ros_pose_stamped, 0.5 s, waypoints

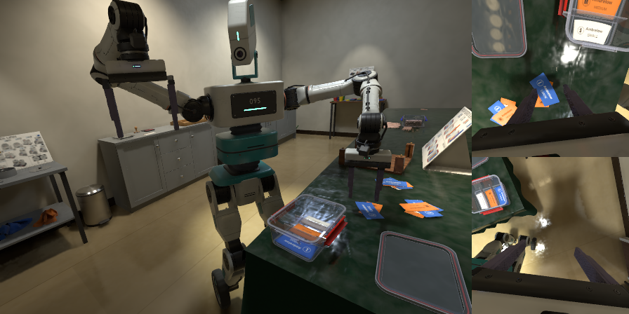R 347 -413 378, 0 0 -100, 0 -100 0, 128. L 480 241 70, -3 5 -100, -77 -64 -1, 68. Base. Camera 970 -407 464, -89 33 -30, 37 93 -8
right_pose: {position: {x: 0.3472, y: -0.4125, z: 0.3777}, orientation: {x: -1.000, y: 0.001, z: 0.000, w: 0.001}}
right_gripper: {position: 0.1280}
left_pose: {position: {x: 0.4796, y: 0.2406, z: 0.0704}, orientation: {x: -0.906, y: 0.422, z: 0.024, w: 0.019}}
left_gripper: {position: 0.0676}
base: {forward: 0.0000, left: 0.0000, turn_left: 0.000}

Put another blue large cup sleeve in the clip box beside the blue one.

right_pose: {position: {x: 0.3471, y: -0.4125, z: 0.3777}, orientation: {x: -1.000, y: 0.001, z: 0.000, w: 0.000}}
left_pose: {position: {x: 0.4803, y: 0.2756, z: 0.0504}, orientation: {x: -0.963, y: 0.271, z: -0.001, w: 0.000}}
base: {forward: -0.0001, left: -0.0001, turn_left: 0.000}
